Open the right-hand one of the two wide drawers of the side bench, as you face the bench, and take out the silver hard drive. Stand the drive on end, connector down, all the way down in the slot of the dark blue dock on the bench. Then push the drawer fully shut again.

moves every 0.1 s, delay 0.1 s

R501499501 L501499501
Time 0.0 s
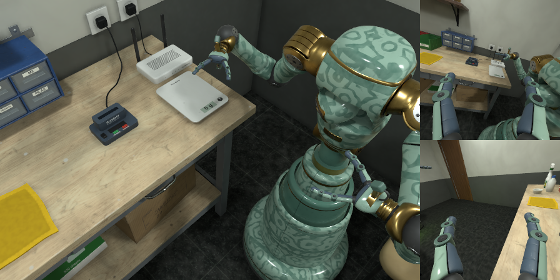C552 R503659438471507405404504529083t500451596i500549597e563698485 L558634339434507575572479566083t500550596i500451597e614682331

Re502496506
Re507489515
Re509484521
Re509481522
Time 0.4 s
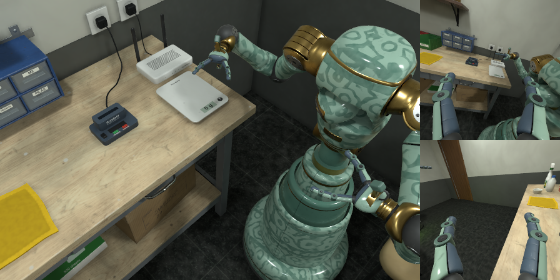C552 R504659438471507405404504529083t500450596i500549597e565694490 L558634339434507575572479566083t500550596i500451597e614682331

R499501499t500506500i500491500e506484517
R496505497501502501500t500512500i500488500e502492509
R491510493504504502500t500511500i500489500e497498502 L501500500
R483518488506507504500t500510499i500490499e492500499
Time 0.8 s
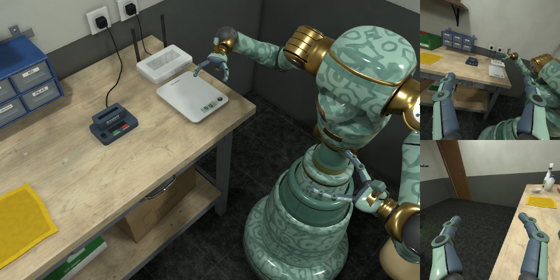C552 R501662436468509406405502532067t500461597i500538597e566690495 L558634339434507575572479566083t500550596i500451597e614682331

R476526482508510505500t500507500i500489500e489501499
R472533476511512505500t500505500i500489500e484501498
R472536472512513506500t500505500i500488500e480502495
R475537468513513506500t500505500i500489500e478509487
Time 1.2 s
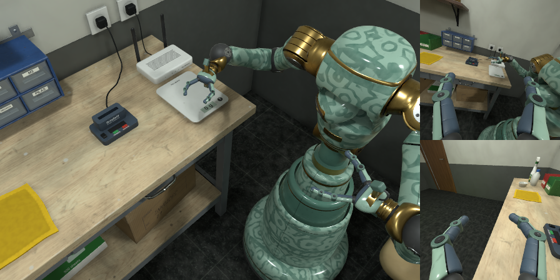C552 R489676426452520415412488547047t500468597i500526597e560690493 L558634339434507575572479566083t500550596i500451597e614682331

R479538464514513506500t500507500i500495500e481521472
R484538461516514506500t500508500i500495500e488531455
R491536459517514506500t500508500e497535442
R498534458519515506500t500503499i500493498e507533435
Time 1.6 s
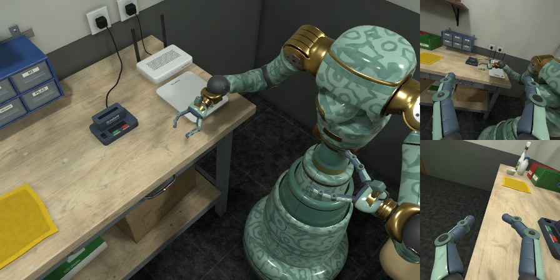C552 R481693409434532432425469559031t500477597i500519597e555702476 L558634339434507575572479566083t500550596i500451597e614682331

R505531459520515506500t500515495i500476490
R511526463521515505500t500505499i500494498
R516522470522516504500t500501501i500506502
R520517477522515503500
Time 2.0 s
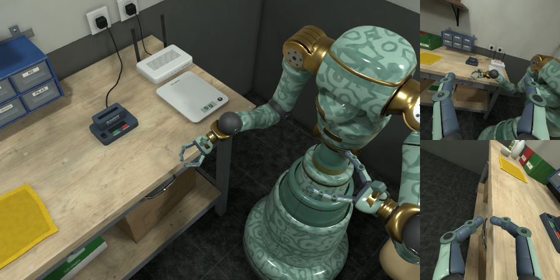C552 R485705393419544462442446561013t500485595i500509594e564711448 L558634339434507575572479566083t500550596i500451597e614682331

R520517485522514502500
R516522493520513501500e512498478
R510530499518512500500e500499492
R502540505516510500500e497500496
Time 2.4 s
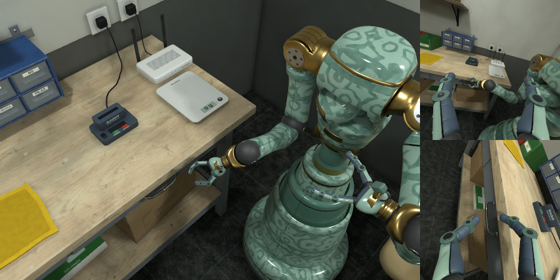C552 R492716388413550493454428552024t500482596i500517597e571710437 L558634339434507575572479566083t500550596i500451597e614682331

R497545507513508500500e496500495
R495544508510507499500e493500494
R495537507507505499500
R496526505505503500500
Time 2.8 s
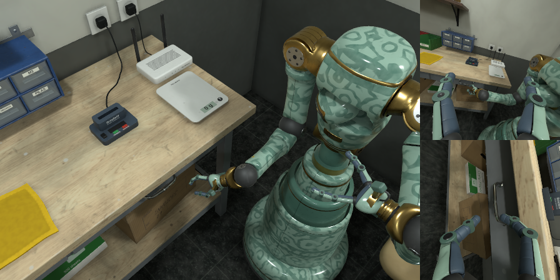C552 R490735391414550510459420544025t500482596i500518597e569710435 L558634339434507575572479566083t500550596i500451597e614683331

R498514504503502500500
R499506503
hold
R500499501
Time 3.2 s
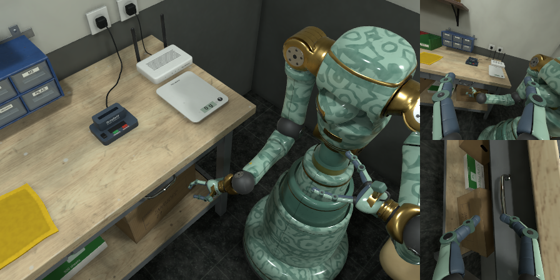C552 R489739392414550513459419542025t500482596i500518597e568710434 L558634339434507575572479566083t500550596i500451597e614683331

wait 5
R500499502
hold
hold
R496500502
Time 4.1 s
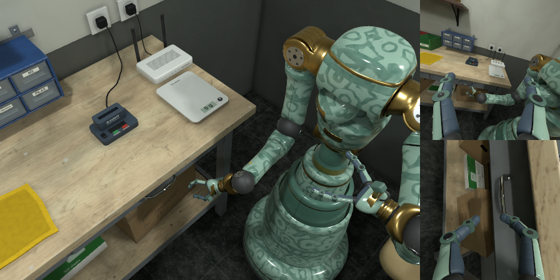C552 R489738392414550513459419542025t500482596i500518597e568710435 L558634339434507575572479566083t500550596i500451597e614683331

R491501503501500500500
R483502506501500501500
R476503508502500502500
R471505509502500502500
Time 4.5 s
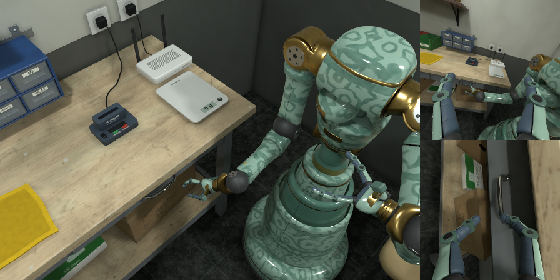C552 R482740394413548514461417540025t500482596i500518597e562710434 L558634339434507575572479566083t500550596i500451597e614683331

R468506509502500502500
R470506509502500502500
R474506508
R479505506500500501500
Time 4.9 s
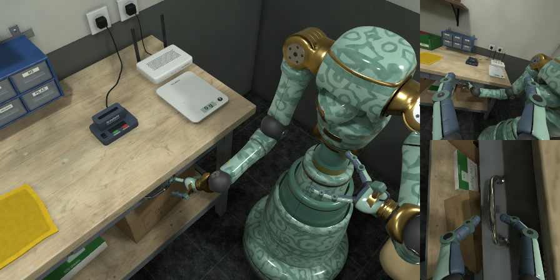C552 R469743398412546515463416538025t500482596i500518597e552708433 L558634339434507575572479566083t500550596i500451597e614683331

R483505504t500505500i500495500
R489504503
R494502502t500505500i500495500
R497500501t500505500i500495500
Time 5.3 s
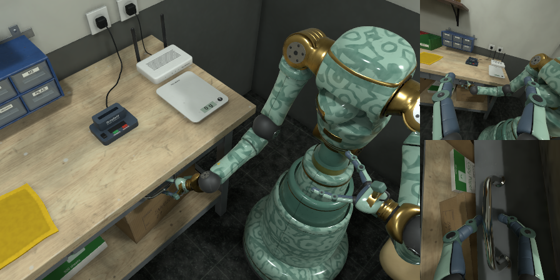C552 R463745399412545515463415538016t500487596i500513597e547707432 L558634339434507575572479566083t500550596i500451597e614683331

Rt500505500i500495500
Rt500505500i500495500
Rt500505500i500495500
R502499501t500505500i500494500
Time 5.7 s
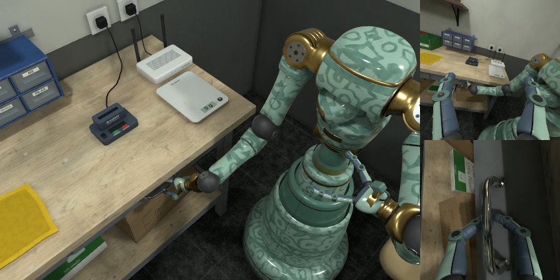C552 R463745399412545515463415538005t500492597i500508597e547706432 L558634339434507575572479566083t500550596i500451597e614683331

Rt500500499i500494500
R502498500t500502499i500497499
R502498500t500512494i500485491
Rt500525484i500472474
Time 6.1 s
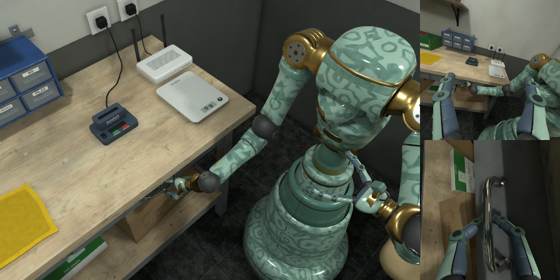C552 R464745399412545515463415538000t500493596i500502596e547707432 L558634339434507575572479566083t500550596i500451597e614683331

Rt500532469i500467454
Rt500532466i500468451
Ri500468453
R502497500
R503497499i500469455
R505497498
R507497494
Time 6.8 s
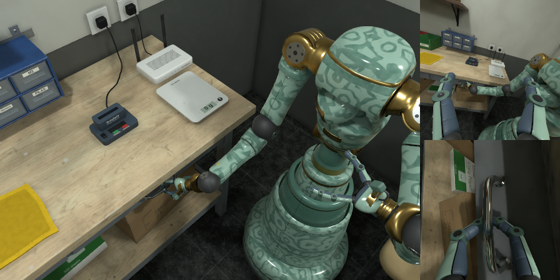C552 R463745399412545515463415538000t500495595i500499593e548707432 L558634339434507575572479566083t500550596i500451597e614683331

R511497490499500499500
R517497484497499497500i500468454
R524497476496499496500i500468453
R530497469495500495500t500531468
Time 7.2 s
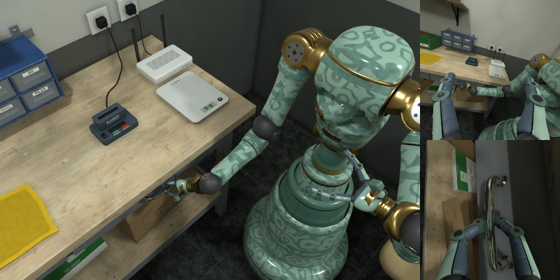C552 R467745395413548514461417541000t500496595i500500594e551707429 L558634339434507575572479566083t500550596i500451597e614683331

R532498467493500494500
R532498466492499493500i500468455
R534498465492499492500
R536498463491500492500t500503499i500497500
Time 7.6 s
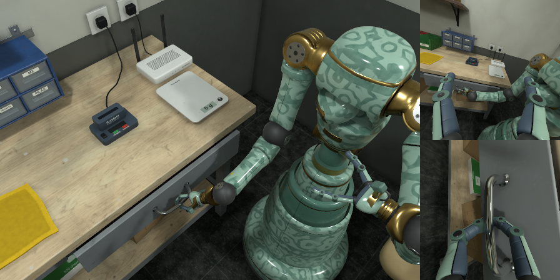C552 R480745381418557509453426548000t500495595i500499593e558706422 L558634339434507575572479566083t500550596i500451597e614683331

R536498462491500492500t500517489i500479484e509494484
R535498463491500492500t500527475i500469461e501495489
R535498463491500491500t500529469i500467449e496495490
R535497464491500491500i500467450e497494488
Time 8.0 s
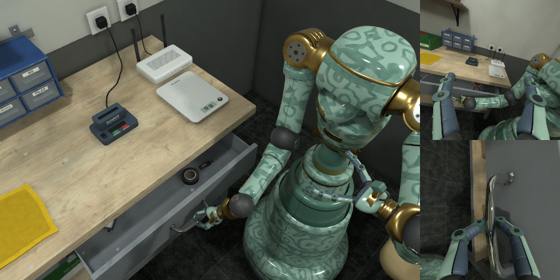C552 R495746366426567501445439557000t500499593i500500594e560704417 L558634339434507575572479566083t500550596i500451597e614683331

R535496464490500492500t500525473e498492486
R536496463490499492500t500525474e496491484
R536496464491499492500i500467450e495490483
R534496465491500492500e496488481
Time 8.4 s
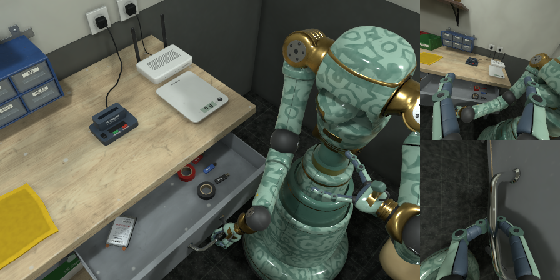C552 R509747350435575491438454564000t500500592i500501595e558701412 L558634339434507575572479566083t500550596i500451597e614683331

R532496468492500492500e496487480
R527496473493500493500i500466449e497487482
R521497478494500495500e498488484
R515497485496500497500e498491488
